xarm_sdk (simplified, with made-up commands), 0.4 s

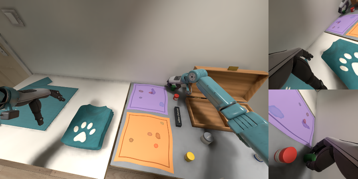R 633 -428 29, 25 -32 -91, 79 61 0, 24, tips 15 27 124, 21 67 125, 4 67 125. L 502 250 169, 0 0 -100, -91 42 0, 96, tips 15 12 123, 21 -106 124, 4 -106 125. Base. Head -14 43. Camera 174 -20 523, 70 -18 -69, -25 -97 0
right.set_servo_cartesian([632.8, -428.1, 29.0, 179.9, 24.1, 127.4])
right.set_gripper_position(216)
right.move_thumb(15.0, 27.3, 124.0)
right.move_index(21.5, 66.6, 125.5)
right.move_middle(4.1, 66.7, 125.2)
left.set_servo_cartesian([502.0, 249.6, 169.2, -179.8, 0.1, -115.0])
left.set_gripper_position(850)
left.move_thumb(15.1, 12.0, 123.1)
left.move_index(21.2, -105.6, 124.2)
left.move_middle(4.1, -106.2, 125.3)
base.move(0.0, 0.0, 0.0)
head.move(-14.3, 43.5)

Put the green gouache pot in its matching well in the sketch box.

right.set_servo_cartesian([630.9, -428.1, 51.7, 179.9, 24.0, 126.3])
right.set_gripper_position(69)
right.move_thumb(16.1, 41.9, 119.8)
right.move_index(20.7, 54.4, 122.0)
right.move_middle(4.1, 60.8, 123.0)
